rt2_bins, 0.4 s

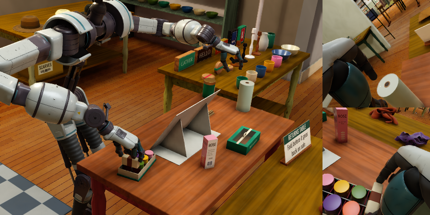R 479 -397 101, 2 32 -95, 100 -1 2, 46, tips 21 12 153, 22 103 155, 9 55 79. L 690 471 253, 30 17 -94, -93 -16 -32, 29, tips 21 -24 153, 22 -92 155, 9 -54 93. Base. Camera 1095 -1684 1039, -32 84 -44, 92 39 6

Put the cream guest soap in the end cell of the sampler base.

0 128 126 125 128 126 126 189 128 128 128 128 128 128 128 128 128 128 128 128 128 128 128 193 128 128 128 128 128 128 128 128 128 128 128 128
